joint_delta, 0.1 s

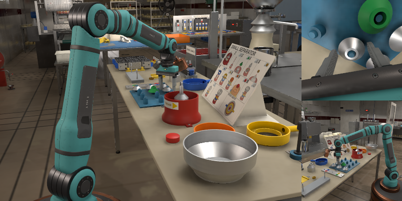R joints -21 11 100 0 69 -2, 705 251 24, 0 0 -100, -40 92 0, 67. Camera -234 -986 445, 53 79 -30, 83 -56 -3

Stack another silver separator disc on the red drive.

R499500499500501501487
